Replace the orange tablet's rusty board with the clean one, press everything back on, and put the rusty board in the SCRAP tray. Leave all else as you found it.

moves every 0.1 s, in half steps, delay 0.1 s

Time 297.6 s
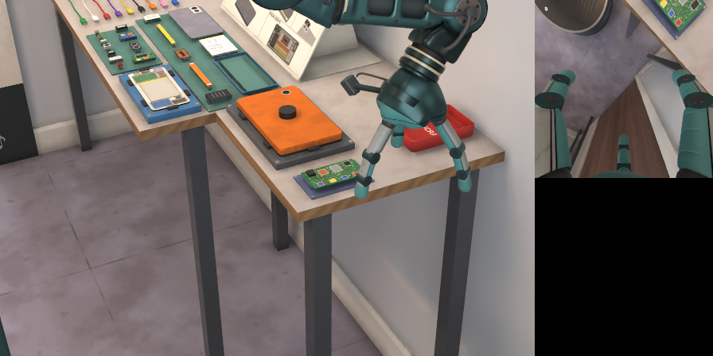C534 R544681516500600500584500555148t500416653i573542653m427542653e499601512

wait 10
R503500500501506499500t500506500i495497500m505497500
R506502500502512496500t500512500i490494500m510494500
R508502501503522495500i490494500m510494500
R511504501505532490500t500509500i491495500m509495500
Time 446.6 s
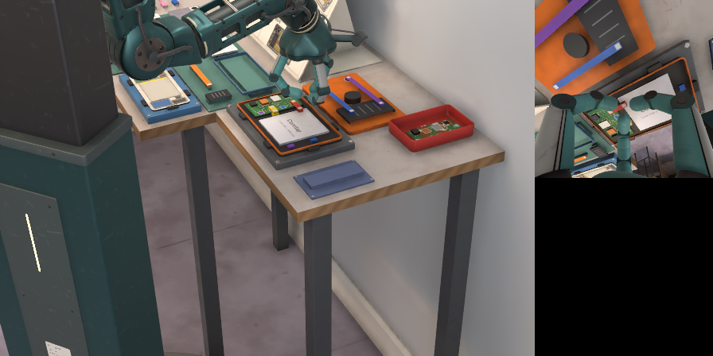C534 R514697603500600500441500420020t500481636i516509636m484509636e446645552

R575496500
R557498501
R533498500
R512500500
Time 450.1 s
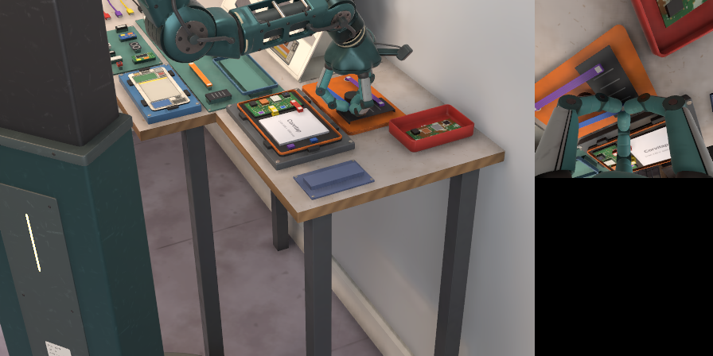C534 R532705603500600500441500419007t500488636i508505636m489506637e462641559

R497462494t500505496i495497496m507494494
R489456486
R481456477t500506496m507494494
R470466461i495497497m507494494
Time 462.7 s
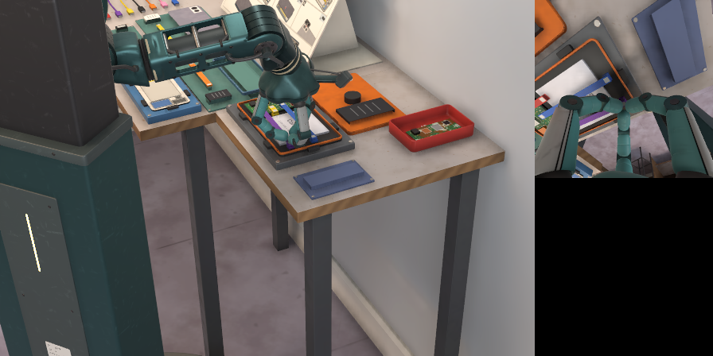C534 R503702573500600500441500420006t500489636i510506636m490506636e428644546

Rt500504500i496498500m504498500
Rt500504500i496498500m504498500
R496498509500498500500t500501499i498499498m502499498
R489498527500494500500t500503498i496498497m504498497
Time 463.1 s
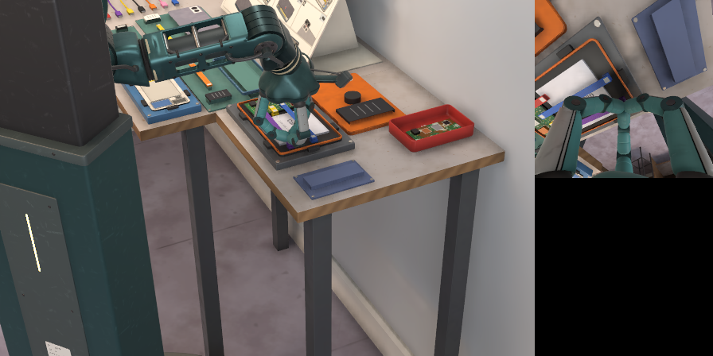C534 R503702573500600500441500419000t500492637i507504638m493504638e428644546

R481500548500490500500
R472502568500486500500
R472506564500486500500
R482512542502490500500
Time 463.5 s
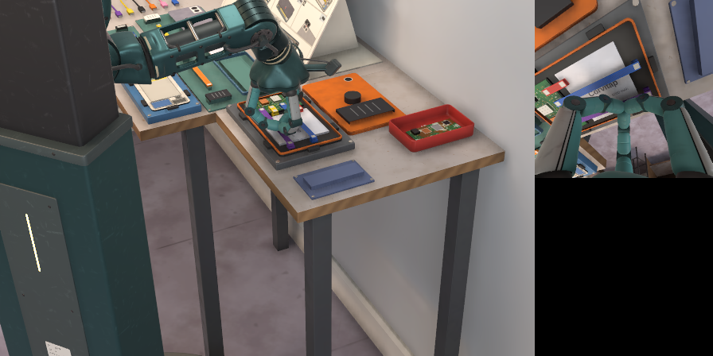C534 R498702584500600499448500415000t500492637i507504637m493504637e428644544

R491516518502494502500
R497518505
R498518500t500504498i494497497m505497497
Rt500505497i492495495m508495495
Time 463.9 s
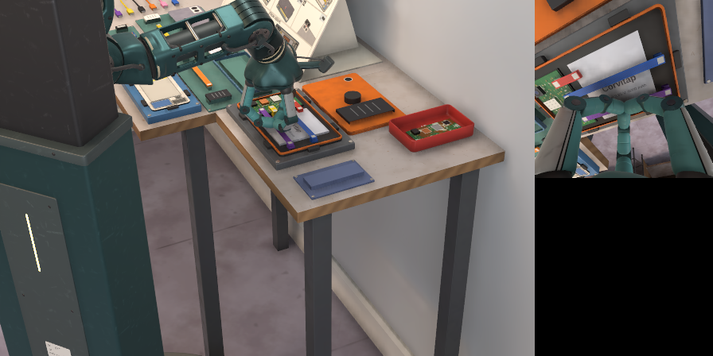C534 R497704588500600500451501413000t500493636i507504636m493504636e429644543

Rt500506496i491495494m509495494
Rt500506497
Ri492495495
R500508502
R500500502
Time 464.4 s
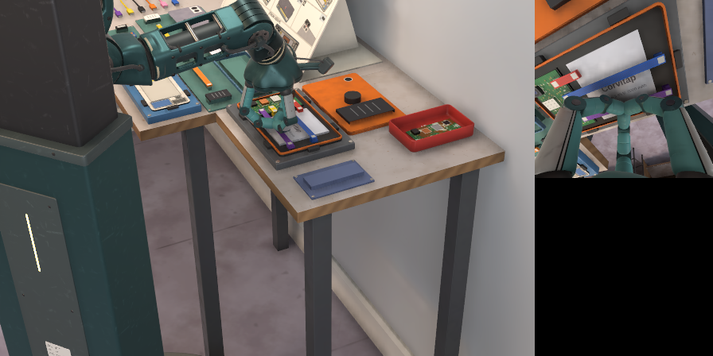C534 R497704588500600501451501413000t500493635i506504635m493504636e429644543

R505494503498498500500
R516488507500496500500
R531488512500490500500
R547494520500484500500
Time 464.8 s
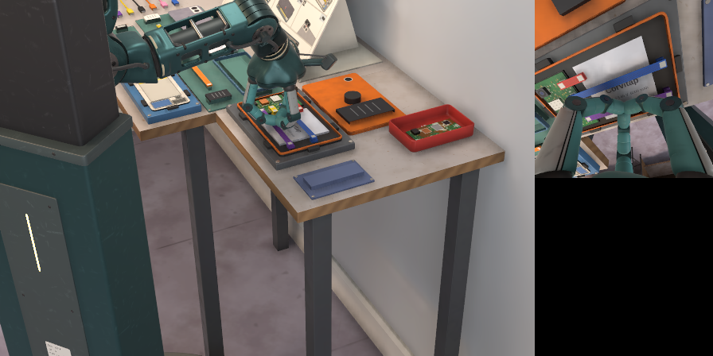C534 R499703589500600500453500412000t500493636i506504636m493504637e430644543

R547504520500484500500
R533510514500490500500
R513514506500496500500
R502516502t500504497i494496496m507496495
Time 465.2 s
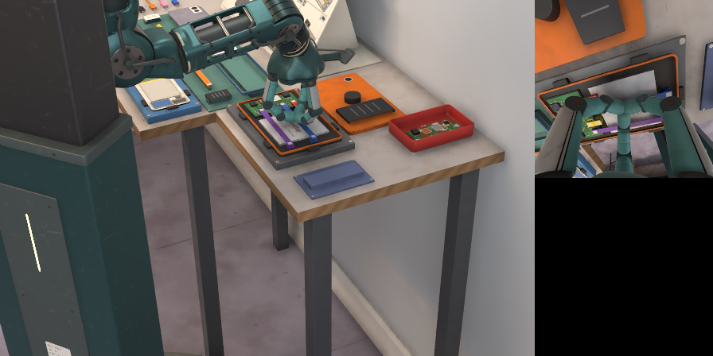C534 R507704593500600500461500408000t500493636i506504636m493504636e440645548

R500516498t500503499i496498498m505497497
Rt500505497i493496496m508496495
Rt500506497i492495495m509495494
hold
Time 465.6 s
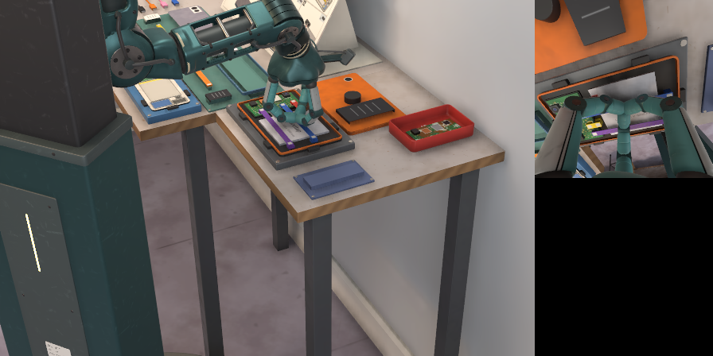C534 R507704593500600501462501408000t500493636i506504636m493504636e440645548

hold
R500504500
R498496502
R490492510500496500500
R477488521500492500500i492495494
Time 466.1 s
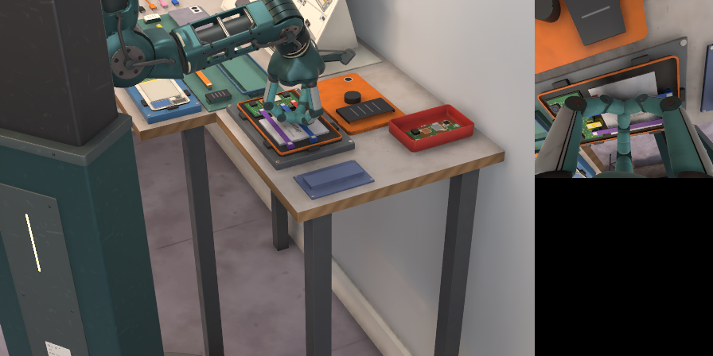C534 R507704593500600500461500408000t500493636i506504636m494504637e440645548

R459492539500486500500t500506496
R449498551500484500500
R457506543500486500500
R476512525
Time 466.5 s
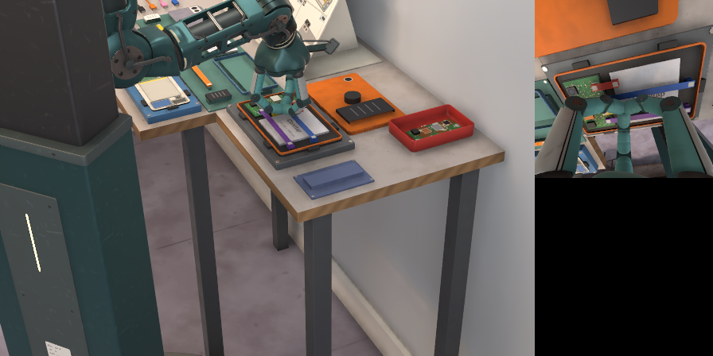C534 R499703600500600500470500405000t500493636i506504636m494504637e439645547

R490516510
R496516503t500502499i496498498m504498497
R498516498t500504498i494497497m506497496
R498514500t500506497i492495495m509495494
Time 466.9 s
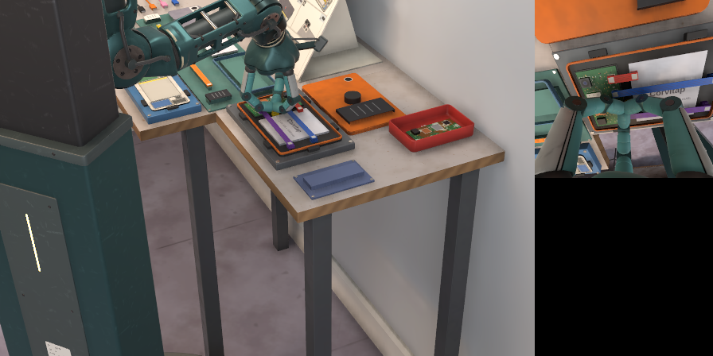C534 R496704603501600500473500404000t500493636i506504636m494504636e438645547

hold
hold
R498504500
R500496500498498502500
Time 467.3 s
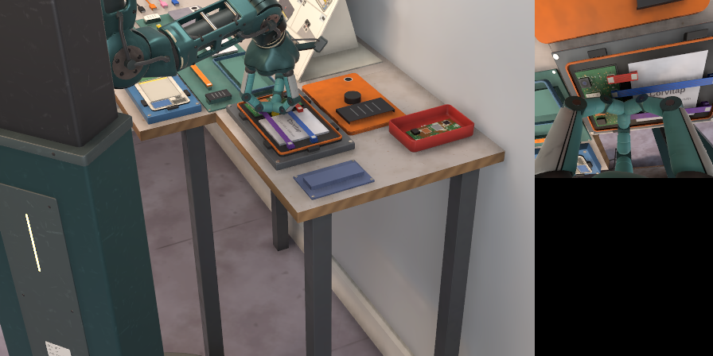C534 R496704603501600500473501404000t500493636i506504636m494504636e438645547

R509492504500494500500t500506496i492495494
R524488508500492500500
R542492508500488500500
R555498512500484500500
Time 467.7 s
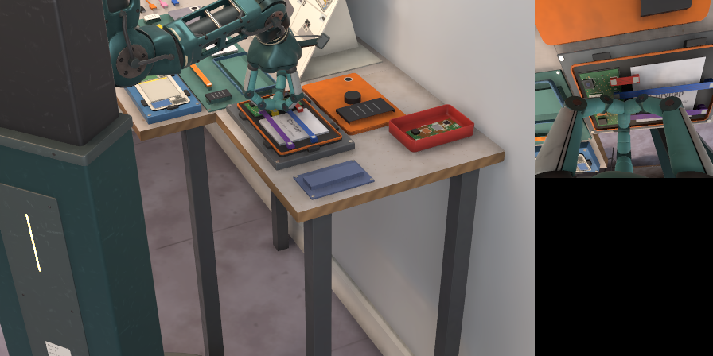C534 R498703604500600500476500403000t500493636i506504636m494504637e440645548

R543508512500486500500
R524514508500492500500
R507516503
R500516498t500505497i493496495m507496495
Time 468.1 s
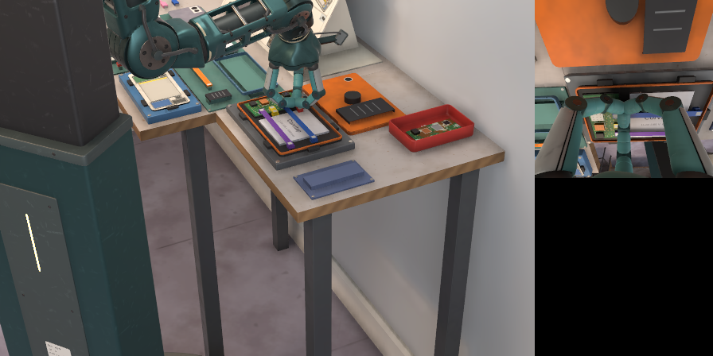C534 R507704606500600500485500401000t500493636i506504636m494504637e448644553

R500516498t500506496i492495494m509495493
hold
Rm509495494
hold
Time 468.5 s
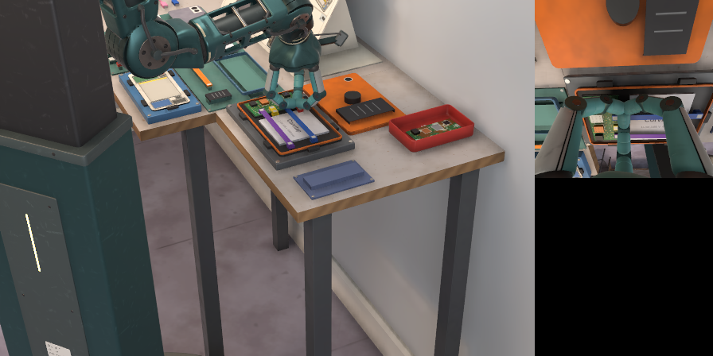C534 R507704606500600501485501401000t500493635i506504635m494504636e448644554

Rt500505498i492496496m508495495
R500504500t500493505i504502505m497502505
R500496500t500465517i527516516m472516516
R502486500498496500500t500449517i544525516m457525515
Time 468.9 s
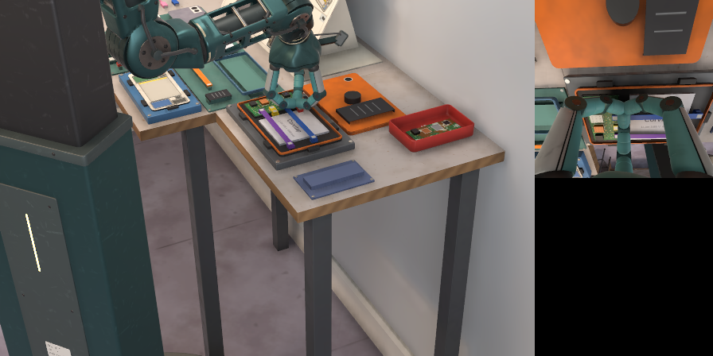C534 R507704606501600501485501401000t500493636i506504636m493504637e448644554

R502480498498488500500t500445513i552530512m448530512
R506474499498480502500t500464502i540523503m452528504
R518466501500476502500t500486499i517510499m464521499
R540470505500472500500t500498499i503502499m484509498
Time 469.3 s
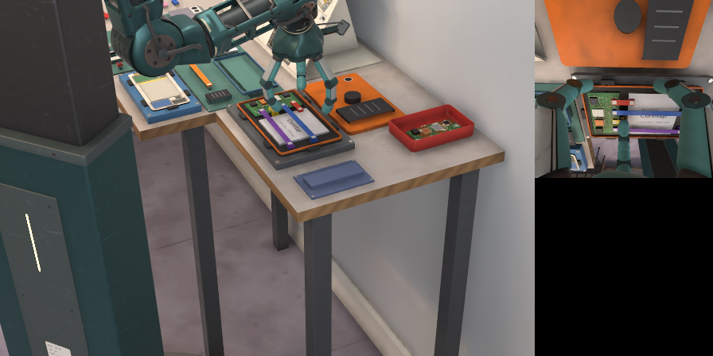C534 R508699607500600500493500400105t500437653i555532653m451528653e450644555

R556484506500470500500t500501500i498499500m502499500
R565494510500468500500t500499500m508495502
R567498510500466500500t500499500
R567500510500466500500
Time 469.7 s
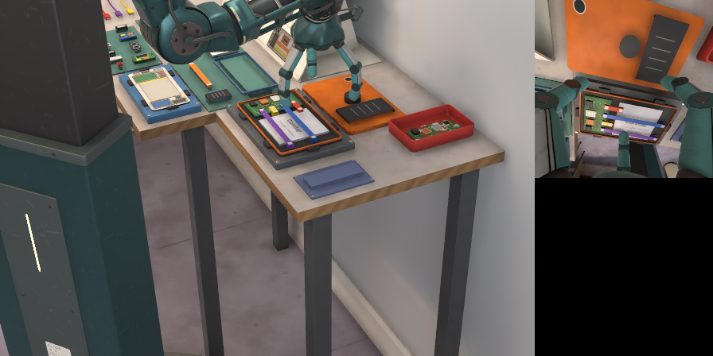C534 R518695608500600500515500401120t500434652i558534652m438536652e463641560

R565500508500470500500m502499500
R548498507500476500500
R533498504500484500500
R517500503500492500500
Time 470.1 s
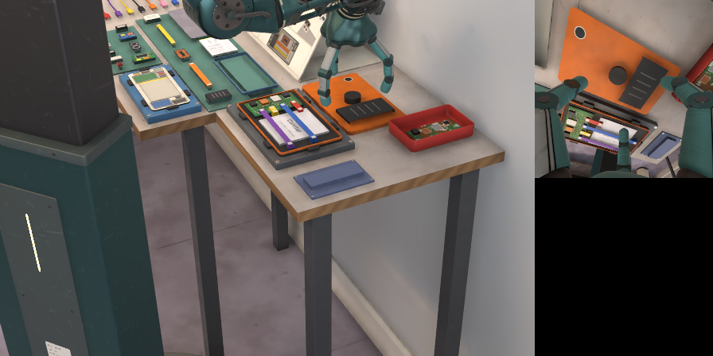C534 R531695610500600500536500407117t500434652i558534652m442533652e478634566

hold
hold
hold
R504506509
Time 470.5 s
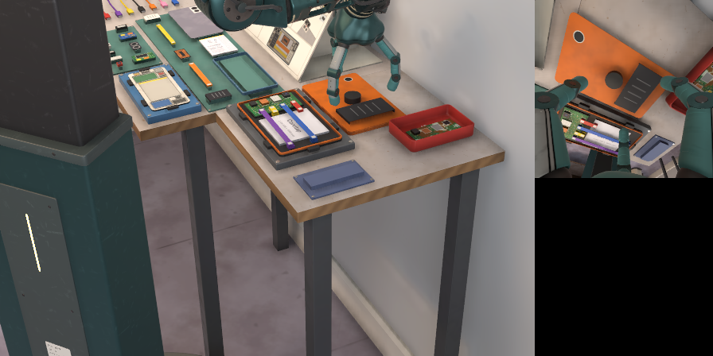C534 R534695610500600500540500408117t500434652i558534652m443533652e481632567

R509514517
R509530515
R506542509
R503538504
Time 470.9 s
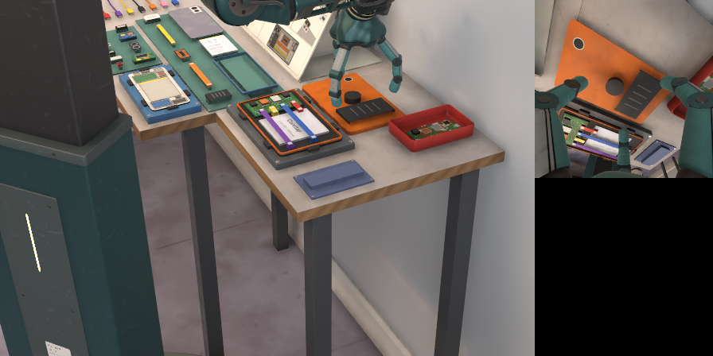C534 R535698612500600500540500408117t500434652i558534652m443533652e483631568

R502524502
R500512500
hold
hold
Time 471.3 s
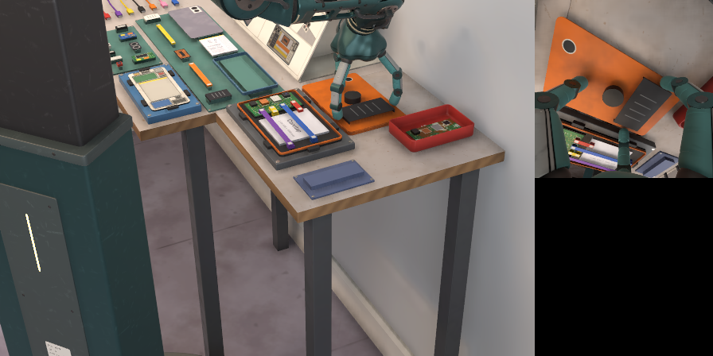C534 R535704613500600500540500408117t500434652i558534652m443533652e485629569

Ri490494500m509495500
Ri480489500m520489500
Ri482490501m518490501
Ri483490500m518490500
R498504498500500500500i483490499m519489498
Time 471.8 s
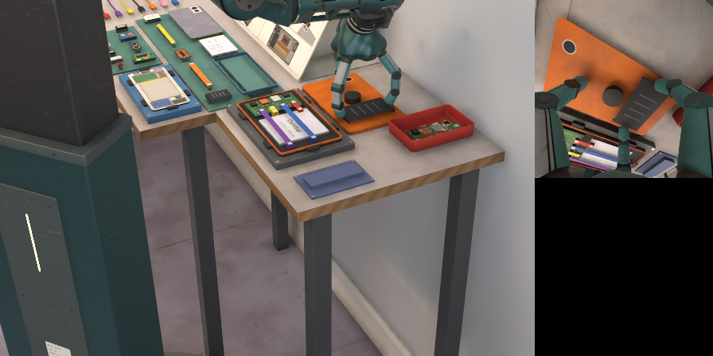C534 R536703613500600500539500408103t500434652i549528652m451528653e485629569

Ri481489498
hold
R498506500
hold
